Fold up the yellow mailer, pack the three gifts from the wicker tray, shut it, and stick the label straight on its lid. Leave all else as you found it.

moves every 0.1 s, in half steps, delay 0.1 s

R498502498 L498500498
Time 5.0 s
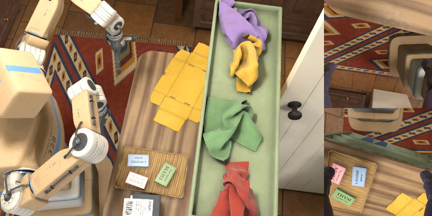C562 R446859422500600500490500599126t500426646i500574647e447784370 L455862509500600500510500401126t500575646i500426647e408781532

R498496498 L498494496e508510506
R498482496e498478500 L498482496e512516514
R498470496e498466498 L498470498e510496510
R498468498e498464500 L498468498e506476502
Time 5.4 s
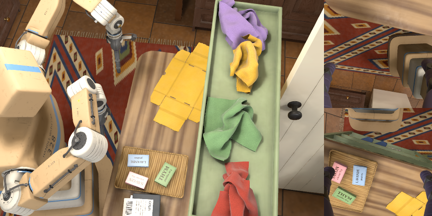C562 R446855422500600500490500599126t500426646i500574647e446780370 L455858509500600500510500401126t500575646i500426647e409782534

R498480498e498476500 L498480498e504476498
hold
L498500498
hold
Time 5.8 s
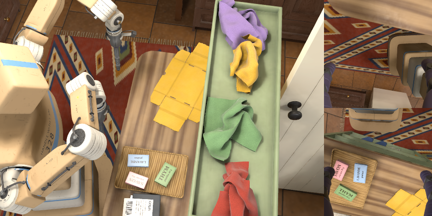C562 R446853422500600500490500599126t500426646i500574647e446778370 L455855509500600500510500401126t500575646i500426647e409779534

hold
hold
B500501500
B501507498
B502516494
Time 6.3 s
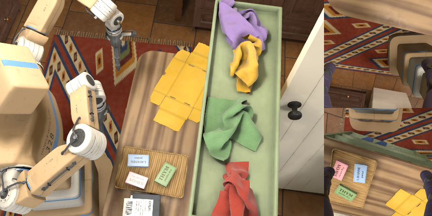C562 R446853423500600500490500600126t500426646i500574647e446777371 L455855509500600500510500400126t500575646i500426647e410779535

B503525491
B505534489
B506542486
R498502500 B507550483
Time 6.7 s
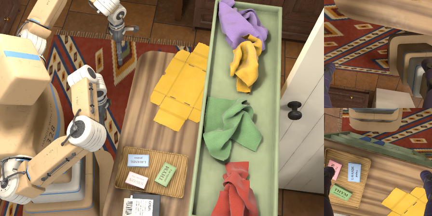C562 R447853433500600500493500600126t500426646i500574647e445778383 L459855519500600500507500400126t500575646i500426647e415779548

B508557481
B508561479
B509564478
B510568477
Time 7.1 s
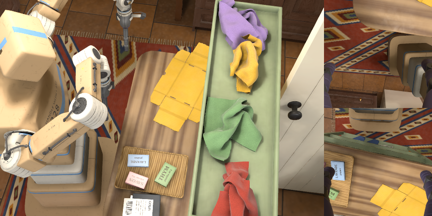C562 R449853454500600500499500600126t500426646i500574647e445778405 L467855539500600500501500400126t500575646i500426647e425779572

B510569477
B509567478
B509566478
B509563479
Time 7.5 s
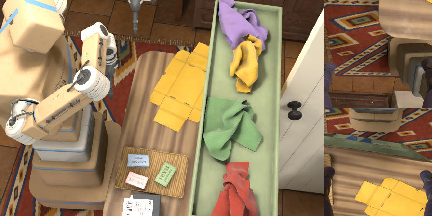C562 R454853479500600500506500600126t500426646i500574647e446778430 L477855563500600500494500400126t500575646i500426647e438779598

B508557481
B507553482
B506545485
B505538487
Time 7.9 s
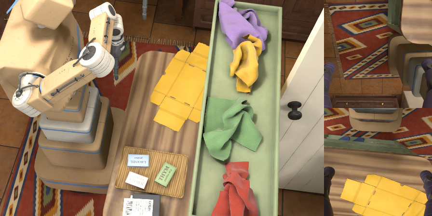C562 R459853499500600500512500599126t500426646i500574647e449778450 L487855582500600500488500401126t500575646i500426647e449779618

B504529490
B503521493
B502511496
hold
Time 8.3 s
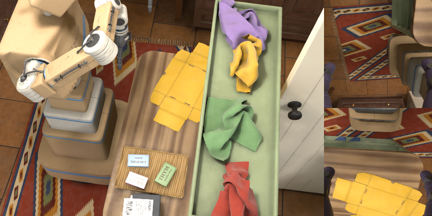C562 R462853509500600500514500599126t500426646i500574647e450778457 L493855590500600500486500401126t500575646i500426647e454779625

hold
hold
hold
R524510482512502502500t500505500i500494500e509500458 L514510486492468498500t500495500i500506500e502490490
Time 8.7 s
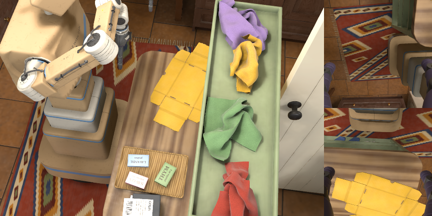C562 R462853509500600500514500599126t500426646i500574647e450777458 L493855590500600500486500401126t500575646i500426647e454779626

R549518461522506506500t500512500i500488500e517504416 L532518472486436498500t500488500i500512500e508488484
R561522449528508506500t500512500i500489500e517510406 L539520463484424500500t500488500i500512500e516504486
R559522453526508504500t500510499i500490499e515522414 L539520465482424502500t500490500i500511500e520520494
R557522457526510504500t500507500i500489500e513532420 L537522467482424504500t500493500i500511500
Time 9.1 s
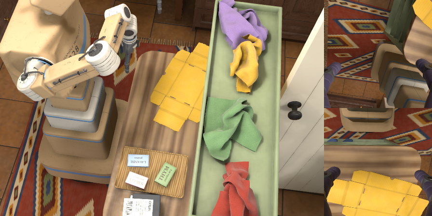C562 R471856503497599513518488598110t500436646i500563647e453779444 L499858585501600492523492403111t500564646i500437647e456778623

R557522457524512502500t500505500i500489500 L536522469482424506500t500495500i500511500
R557522455522512500500t500505500i500488500 L535520467480424508500t500495500i500511500
R555522455522512498500t500506500i500489500 L535520467480424510500t500494500i500511500
R557524455522512498500t500507500i500489500 L537522467480422512500t500493500i500511500
